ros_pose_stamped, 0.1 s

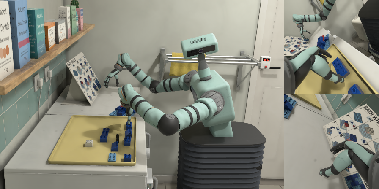R 639 -414 927, -1 0 -100, 86 51 -1, 64, tips 13 1 104, 18 78 105, 3 78 105. L 512 132 901, 0 0 -100, 1 100 0, 47, tips 13 2 104, 13 -80 106, 5 -36 62. Base. Camera 497 1695 1527, -3 -95 -30, -100 2 4
right_pose: {position: {x: 0.6394, y: -0.4139, z: 0.9267}, orientation: {x: -0.495, y: -0.869, z: 0.002, w: 0.003}}
right_gripper: {position: 0.0641}
right_thumb: {thumb_x: 0.0130, thumb_y: 0.0008, thumb_z: 0.1041}
right_index: {index_x: 0.0181, index_y: 0.0775, index_z: 0.1055}
right_middle: {middle_x: 0.0033, middle_y: 0.0776, middle_z: 0.1052}
left_pose: {position: {x: 0.5124, y: 0.1318, z: 0.9006}, orientation: {x: 0.004, y: 1.000, z: -0.001, w: 0.001}}
left_gripper: {position: 0.0474}
left_thumb: {thumb_x: 0.0128, thumb_y: 0.0019, thumb_z: 0.1043}
left_index: {index_x: 0.0126, index_y: -0.0799, index_z: 0.1056}
left_middle: {middle_x: 0.0055, middle_y: -0.0363, middle_z: 0.0623}
base: {forward: 0.0000, left: 0.0000, turn_left: 0.000}

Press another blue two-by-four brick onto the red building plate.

right_pose: {position: {x: 0.6396, y: -0.4139, z: 0.9262}, orientation: {x: -0.495, y: -0.869, z: 0.002, w: 0.003}}
right_gripper: {position: 0.0643}
right_thumb: {thumb_x: 0.0123, thumb_y: 0.0003, thumb_z: 0.1039}
right_middle: {middle_x: 0.0033, middle_y: 0.0774, middle_z: 0.1052}
left_pose: {position: {x: 0.5121, y: 0.1319, z: 0.8942}, orientation: {x: 0.004, y: 1.000, z: -0.001, w: 0.001}}
left_gripper: {position: 0.0472}
left_thumb: {thumb_x: 0.0127, thumb_y: 0.0018, thumb_z: 0.1043}
left_index: {index_x: 0.0127, index_y: -0.0800, index_z: 0.1055}
left_middle: {middle_x: 0.0055, middle_y: -0.0363, middle_z: 0.0624}
base: {forward: 0.0000, left: -0.0001, turn_left: 0.000}
